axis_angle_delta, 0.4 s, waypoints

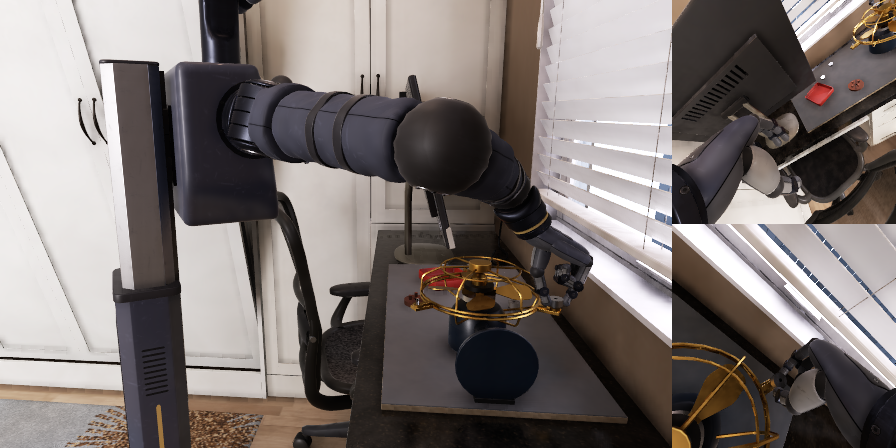R 525 -409 143, 0 1 -100, 90 -43 -1, 8, tips 14 31 124, 16 63 125, 7 45 63, -10 41 57, -22 41 51. L 409 321 326, 0 0 -100, -87 49 0, 56, tips 15 -11 125, 24 -82 125, 6 -82 125, -10 -40 66, -22 -39 59. Base. Camera -117 -932 454, 41 89 -23, 91 -42 -2

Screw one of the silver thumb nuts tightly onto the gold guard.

right position: 0.2 0.1 0.0; rotation: -0.01 0.00 -1.00 45.9; gripper: 0.0; thumb: 0.6 1.8 -0.6; index: 0.1 -1.5 -0.5; middle: 0.0 0.1 -0.1; ring: 0.0 0.2 -0.1; little: 0.0 0.0 0.0
left position: 0.1 0.0 -0.1; rotation: -0.67 0.74 0.07 0.1; gripper: 5.6; thumb: 0.0 0.0 0.0; index: 0.0 0.0 0.0; middle: 0.0 0.0 0.0; ring: 0.0 0.0 0.0; little: 0.0 0.0 0.0
base: 0.0 0.0 0.0
